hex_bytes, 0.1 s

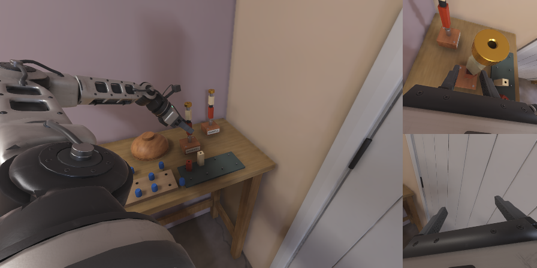R 460 85 -227, 56 18 81, 79 -43 -44, 110. L -53 356 592, 62 74 26, 39 0 -92, 48. Base. Head 55 33. Camera 465, 0 55 84, 100 0 0

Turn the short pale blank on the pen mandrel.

8008008008008008000008247FB7DA7957E6885911800800800800800
